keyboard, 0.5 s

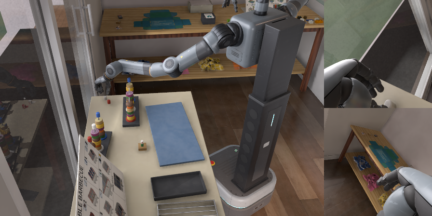R 458 728 2118, 0 100 0, -54 0 84, 96, tips 17 -13 122, 29 106 123, 6 107 125, -18 107 121. L -366 1063 1604, 0 100 0, 89 0 -45, 25, tips 17 -26 124, 25 -67 125, 6 -67 125, -13 -40 67. Base. Camera 1121, -1 60 80, 100 1 0

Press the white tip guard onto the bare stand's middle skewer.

L> d1 f27 x1 thumb 0 -2 0 middle 0 1 0
